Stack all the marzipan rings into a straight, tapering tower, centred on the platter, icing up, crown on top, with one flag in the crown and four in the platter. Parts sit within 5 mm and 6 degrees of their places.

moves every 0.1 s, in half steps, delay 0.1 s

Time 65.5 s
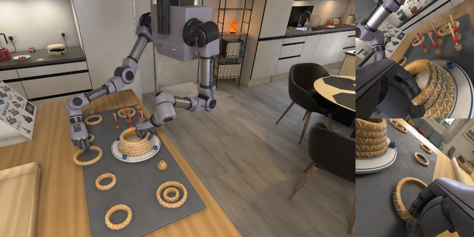C532 R388676466500600500544500410008t514534624i521557625m505558625r489540561l473538555e431604538 L466659467489599505591512460022t515472625i522434625m505435625r489460564l473462558e545630510

Rr500501497l500501498 Lr500500502
hold
Rr500501498l500501498 L502498500
R500494500497500497500 L502490500
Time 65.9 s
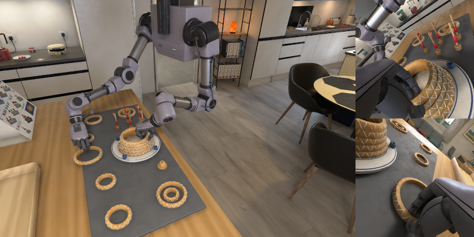C532 R388676466500600500544500410008t514534624i521557625m505558625r488541558l473539553e431604538 L466659467489599505591512460023t515472625i522434625m505435625r489460566l473462559e545630510

R500486500493500496500 L500480500
R498474501491500496500r500501499l500501499 L498464500498500500500
R498466501491500496500 L501454494
R500460502493500496500 L510454466500492498500
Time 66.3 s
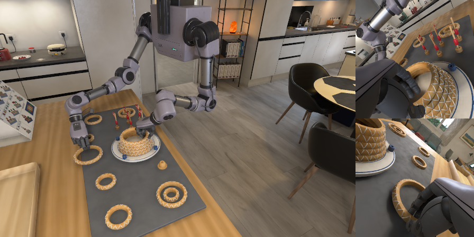C532 R388672466502600495544495410008t515535624i521558625m505558625r488542556l472539552e432606541 L466653467489599504591512460023t515472625i522434625m505435625r489460566l473462559e545630508

R502456499493498496500 L521462429501484496500
R505440495495490497500 L530466400499474496500
R505426495498478500500 L533470391497466495500
R506416493500466500500 L536476387498460493500
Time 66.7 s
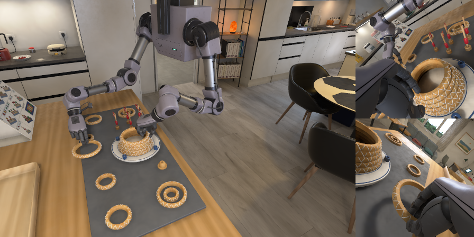C532 R389661466505599491548490413008t514535624i521558626m505558625r488542556l472540551e432607541 L471645451491600503596509472023t515472625i522434625m505435625r489460566l473462559e559624486

R508418492500458500500 L534478387499458494500
R508428492500464500500 L533478389499456494500
R508442494500472498500 L534478385499456494500
R505468497502486499500 L533480389499460494500
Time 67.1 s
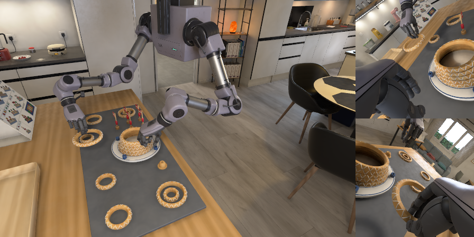C532 R391645464506600492568490428008t514535624i521558626m505558625r488542556l472540551e428600536 L479640427496600501600504503023t515472625i522434625m505435625r489460566l473462559e571612467

L532482395499464496500
L528486410499472496500
L523490431499482496500
L509494463499492498500
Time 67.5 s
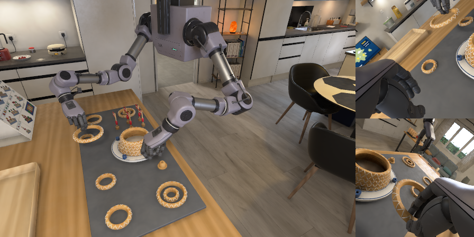C532 R391643464507600493571491430008t514535624i521558626m505558625r488542556l472540551e428599535 L485637406500600501597500526023t515472625i522434625m505435625r489460566l473462559e574603457

L503498486
hold
hold
L500500500
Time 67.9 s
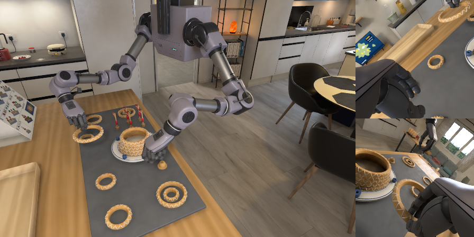C532 R391643464507600493571491430008t514535624i521558626m505558625r488542556l472540551e428599535 L486636403500600500596500528023t515472625i522434625m505435625r489460566l473462559e573603457

hold
R500500498
hold
Rt503517494m500489495r500501500
hold
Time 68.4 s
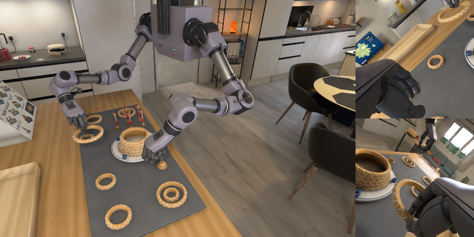C532 R391643464507600493571491430008t515535624i521558626m505558625r488542556l472540551e428598535 L486636403500600500596500528023t515472625i522434625m505435625r489460566l473462559e573603456

hold
B496501500
B487505500
B474509500
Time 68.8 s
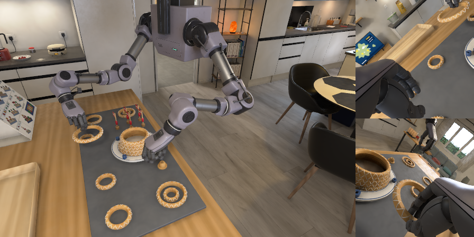C532 R392643465506600493571491430008t515534624i521558626m505558625r488543556l472540551e429598536 L487636404500600500596500528023t515472625i522434625m505435625r489460566l473462559e575603457

R506502501 B462514500
B452518500
B445521500
B441522501
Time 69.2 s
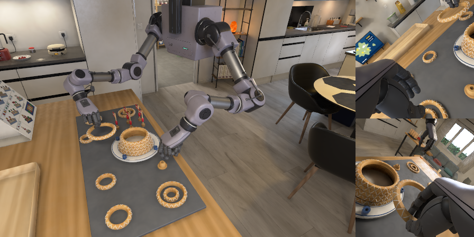C532 R412643472507600493571491430008t515534624i521558626m505558625r488543556l472540551e448598543 L506636411500600500596500528023t515472625i522434625m505435625r489460566l473462559e594603465

B442521501
B445520500
B453517500
B463514500
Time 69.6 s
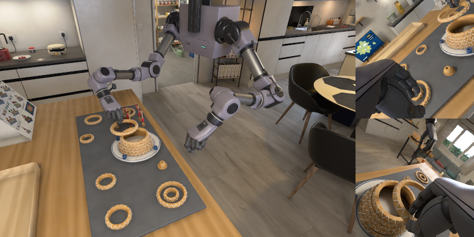C532 R435643481507600493571491430008t515534624i521558626m505558625r488543556l472540551e471598552 L530636420500600500596500528023t515472625i522434625m505435625r489460566l473462559e617603474

B474509500
B488504500
hold
hold
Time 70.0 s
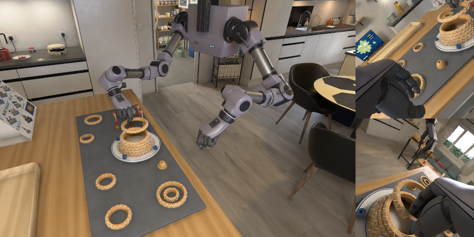C532 R442643484507600493571491430008t515534624i521558626m505558625r488543556l472540551e478599555 L537636423500600500596500528023t515472625i522434625m505435625r489460566l473462559e624603476

hold
Rt501518494m500490495
hold
hold
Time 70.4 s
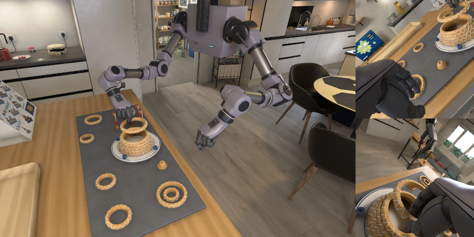C532 R442643484507600493571491430008t515534624i521558626m505558625r488543556l472540551e478598554 L536636423500600500596500528023t515472625i522434625m505435625r489460566l473462559e624603476

R500518500
R498536500
R498544500500500502500
R498544500
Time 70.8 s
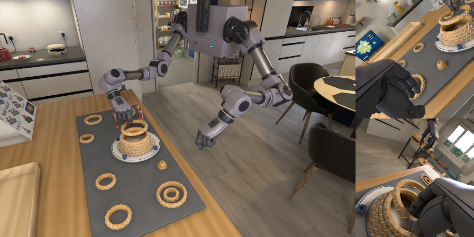C532 R441649483506600493571491430008t515534624i521558626m505558625r488543556l472540551e477598555 L536636423500600500596500528023t515472625i522434625m505435625r489460566l473462559e624603476

R500540500498500501500
R500532500
R498518500
hold
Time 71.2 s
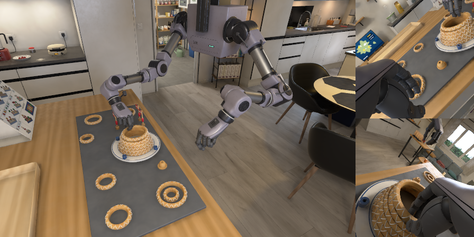C532 R441655483506600492571491431008t515534624i521558626m505558625r488543556l472540551e477598555 L536636423500600500596500528023t515472625i522434625m505435625r489460566l473462559e624603476

hold
hold
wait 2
Rt501509497i500495498m500495497 L497504497t500498500i500501500
Rt500501500i500499500m500499500 L493508494t500493498i500504499m500503499r500500499l500500499
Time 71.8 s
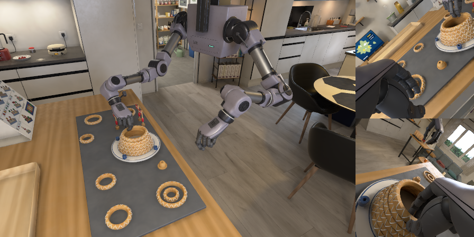C532 R441656483505600492571491431008t515534624i521558626m505558625r488543556l472540551e477598555 L536637423500600500596500528022t515472625i522434625m505435625r489460566l473462559e623603476

Rt500499500i500501500m500501500 L490512491t500498500i500501500m500501500r500501500l500501500
L490512489t500501500r500500501
Rt500499500i500501500m500501500 L491514487r500500501l500500501
R502500500i500501500 L489514487
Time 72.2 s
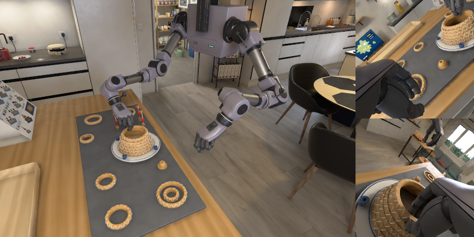C532 R441656483505600492571491431012t514532624i522560626m505560626r488543556l472540551e477598555 L534639421500600500596500528019t515470624i522436625m505436625r489460566l473463559e618607477

Rt500495500i501505500m500505500 L485518486
R500500500t500494500i501506500m500506500r500498504l500499504 L483520484
Rt501496500r500497506l501498505 L484520482
R498498500t501500500m500501500r500498507l501498506 L482522481
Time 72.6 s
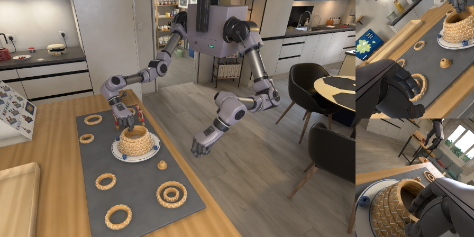C532 R441656483506600492571491431023t515527624i522565626m505566626r489541560l473538555e477598555 L531643417500600500596500528020t515470624i522436625m505436625r489460566l473462560e611611478

R500490500r500499505l500499504 L482524481
R500480500t500501500r500500504l500500503 L482524481
R500466500 L482522479
R499456506 L480522479
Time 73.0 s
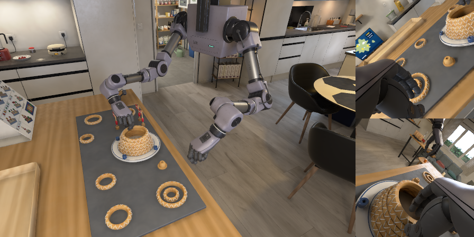C532 R441652483505600492571491431022t515528624i522566626m505565626r489540566l473538559e477599555 L527648413500600500596500528020t515470624i522436625m505436625r489460566l473462560e602613479

R485458537502508500500 L480522481
R469468575502518500500 L482524481
R458478603502530500500 L483526484
R452484614504540501500 L482524481
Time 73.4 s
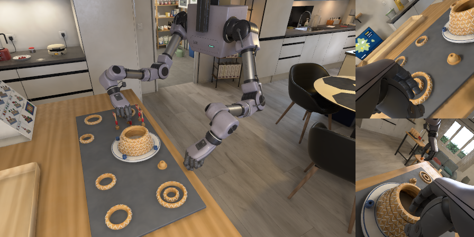C532 R436644496504600492563492423022t515528624i522566626m505565626r489540566l473538559e479608565 L523653409500600500596500528020t515470624i522436625m505436625r489460566l473462560e595614478

R451486618504546499500 L480522479
R451488616504548499500 L482522481
R451488616504552501500 L482522481
R451490618504556501500 L482522481
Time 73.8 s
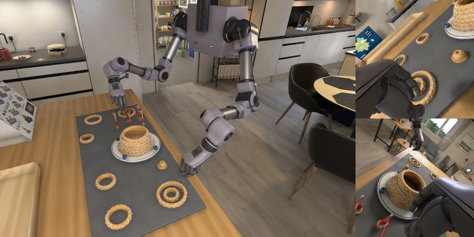C532 R426641520501600494532494406022t515528624i522566626m505565626r489540566l473538559e478619587 L520658405500600500596500528020t515470624i522436625m505436625r489460566l473462560e587614477

R451490618504556499500 L482520481
R451490616504554499500 L483518484
R451488618504552499500 L487518485
R451490616504550499500 L489516487
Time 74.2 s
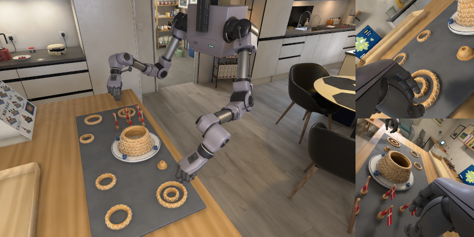C532 R415639545499600497493497400022t515528624i522566626m505565626r489540566l473538559e474620616 L516662401500600500596500528020t515470624i522436625m505436625r489460566l473462560e581612475

R452490614502546499500 L488514489500502502500
R453492610502540499500 L488512491
R460492595502530499500 L492510492
R468494571502522500500 L494508492
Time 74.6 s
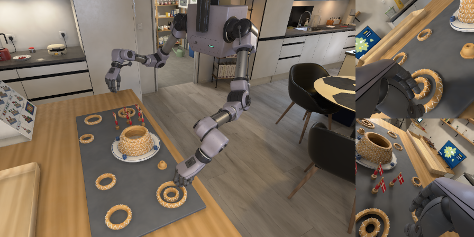C532 R406637567500600500465500406022t515528624i522566626m505565626r489540566l473538559e469608646 L514665399499600500596501527020t515470624i522436625m505436625r489460566l473462560e577610474

R482496539500512500500 L498504493
hold
R500500502 L500500498
hold
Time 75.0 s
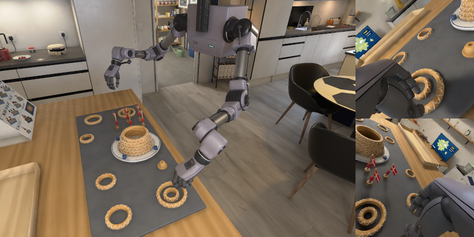C532 R404636572500600500460500408022t515528624i522566626m505565626r489540566l473538559e467603653 L514665399500600500596500527020t515470624i522436625m505436625r489460566l473462560e576610473

L500502500
L503516503
L507532506
L506540508
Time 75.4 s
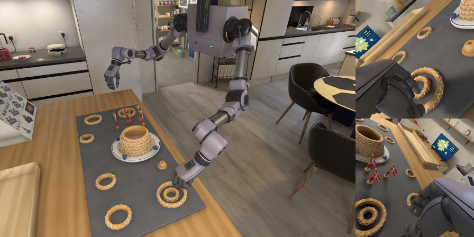C532 R404636572500600500460500408022t515528624i522566626m505565626r489540566l473538559e467603653 L514669399500600500596500527020t515470624i522436625m505436625r489460566l473462560e576610474

L503540505
L501530502
L502520500
L502512500
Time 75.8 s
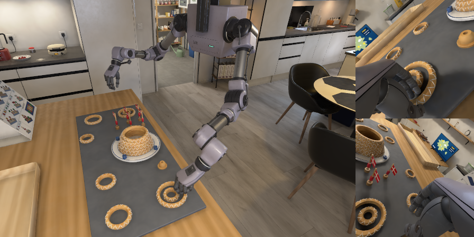C532 R404636572500600500460500408022t515528624i522566626m505565626r489540566l473538559e467603653 L515675400500600500596500527020t515470624i522436625m505436625r489460566l473462560e575610474

hold
L502504500
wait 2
Lt500497501i500504500m500502501
Lt500496500i499505500m500504500
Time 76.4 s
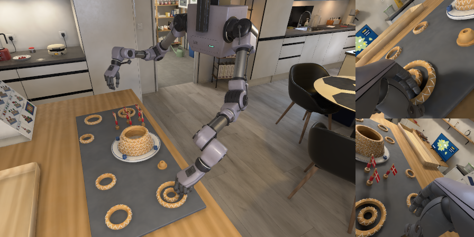C532 R404636572500600500460500408022t515528624i522566626m505565626r489540566l473538559e467603653 L515675400499600500596501527018t515470624i522436626m505437625r489460566l473462560e575610474

Lt500495500i499506500m500505500
Lt500494500i499506500m500500499
Li499506500m500498500
Lt500496499i500503499m500502500r500500499l500500499
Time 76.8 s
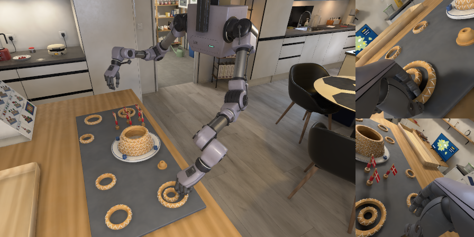C532 R404636572500600500460500408022t515528624i522566626m505565626r489540566l473538559e467603653 L515676400499600500596501527011t515466625i521442626m505439625r489460566l473462560e574610474

Lt501489496i500506497m500506499r500500497l500500498
Lt502483493i499509496m500509497l500500497
Lt502482493r500500497
Lt502482493i499511496m500509496r500500497l500500498
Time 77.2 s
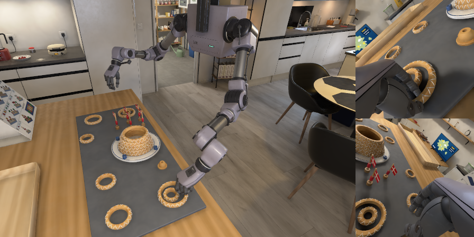C532 R404636572500600500460500408022t515528624i522566626m505565626r489540566l473538559e467603653 L515676400500600500596500527008t515464624i521442625m505441625r489460563l473462557e574610474

Lr500500497l500500498
Lr500500497l500500498
Lm500508497r500499497l500500498
R502504500t500502500i500498500m500499500 L500496500500500502500
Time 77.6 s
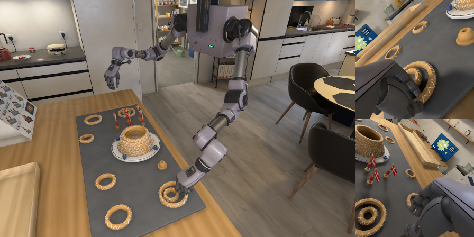C532 R404636572500600500460500408022t515528624i522566626m505565626r489540566l473538559e467603653 L515676400499600500596501527007t515464624i521443625m505442625r489460559l473462555e574610474

R506510499500498500500 L502488500499500506500r500499498l500499498
R510518500500494500500 L502472500498500508500
R512522501500492500500 L502454500498500510500r500499498l500499498
R513526499500488500500 L491442512498502510500
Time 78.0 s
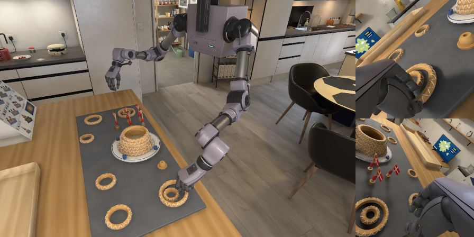C532 R405639573500600500464500407019t515530624i522564626m505564626r489540566l473538559e469604653 L515670400494600499596506527007t515464624i521443626m505442625r488458557l473461552e579612475

R515528497500486500500 L473440535499508506500
R516530500500484500500 L453444558500518502500t502483494r500499499l500499499
R516532500500482500500 L439446574500526500500
R516534500500480500500 L435448579500530500500
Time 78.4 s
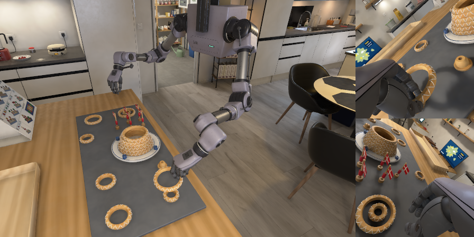C532 R409646572500600500475500403019t515530624i522564626m505564626r489540566l473538559e471606652 L507658410492600498598508516007t515464624i521443626m505442625r488457556l472460551e580615479

R519534498500480500500 L433450580502534500500
R518532500500480500500 L433454582502538500500
R518534500500480500500 L430454584502540500500
R517534498500480500500 L430460586502540500500
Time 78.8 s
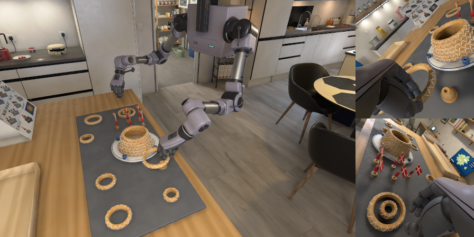C532 R413653572500600500489500401019t515530624i522564626m505564626r489540566l473538559e473609650 L493648428492600501599508490007t515464624i521443626m505442625r488457555l472460551e569616485

R517534498500480500500 L428464585502540500500
R517532498500482500500 L427470587500540500500
R516530500500484500500 L427478587500538500500
R516528500500486500500 L427488589502536500500
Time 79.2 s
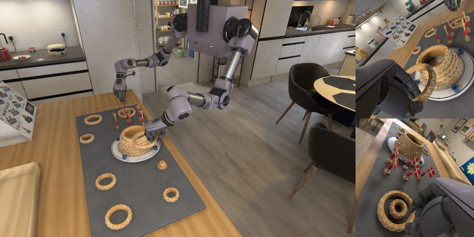C532 R416660572500600500503500400019t515530624i522564626m505564626r489540566l473538559e476612647 L478642446492600503593508463007t515464624i521443626m505442625r488457555l472460551e553615492

R513524499500490500500 L430496586502532500500
R510522500500492498500 L438504577502526500500
R510518500500494498500 L449510564500518500500
R506512499500496500500 L465508541500510500500m500509495
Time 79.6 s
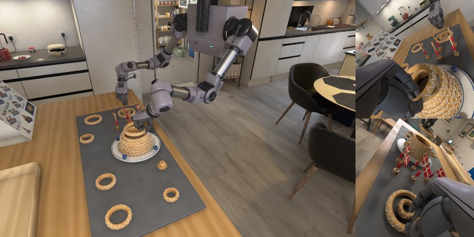C532 R419665572500600500509500400019t515530624i522564626m505564626r489540566l473538559e477614645 L465643462493600505584508446007t515464624i521443626m505442625r488457555l472460551e540611501

L486504517
L498500501
hold
R500500500 L500500500
